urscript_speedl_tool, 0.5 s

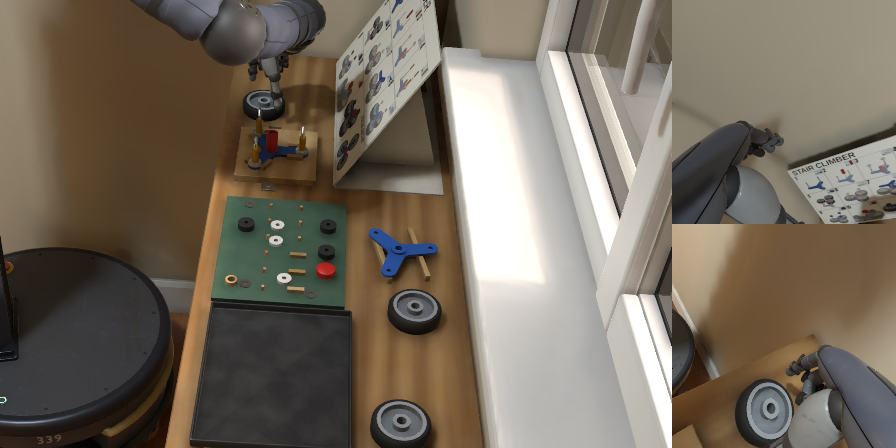R -54 1003 1635, 0 100 0, -48 -1 88, 62, tips 15 -6 124, 15 99 126, 6 44 74, -10 40 66, -21 39 60. L 102 501 1655, 0 100 0, -97 0 -24, 96, tips 15 12 123, 21 -106 124, 4 -106 125, -13 -107 122, -28 -104 102. Camera 1815, 5 63 78, 100 -8 0

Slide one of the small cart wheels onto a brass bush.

speedl(in_tool([-0.003, 0.006, 0.064, 0.00, 0.00, 0.00]), a=5) # right
rq_move(90) # right
set_thumb([0.000, 0.000, 0.000]) # right
set_index([0.000, 0.000, 0.000]) # right
set_middle([0.000, 0.000, 0.000]) # right
set_ring([0.000, 0.000, 0.000]) # right
set_little([0.000, 0.000, 0.000]) # right
speedl(in_tool([0.000, 0.000, 0.000, 0.00, 0.00, 0.00]), a=5) # left
rq_move(0) # left
set_thumb([0.000, 0.000, 0.000]) # left
set_index([0.000, 0.000, 0.000]) # left
set_middle([0.000, 0.000, 0.000]) # left
set_ring([0.000, 0.000, 0.000]) # left
set_little([0.000, 0.000, 0.000]) # left
